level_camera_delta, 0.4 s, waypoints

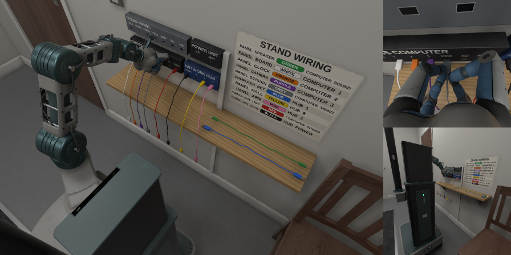R -162 767 950, 34 74 58, 26 52 -82, 8, tips 0 -13 157, 21 0 125, 0 14 160, -14 0 160. Base. Camera 1693, 0 80 61, 100 0 0

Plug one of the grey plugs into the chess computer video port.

R504499505500500500492t500500500i500500500m500492497r508500496 B500500500
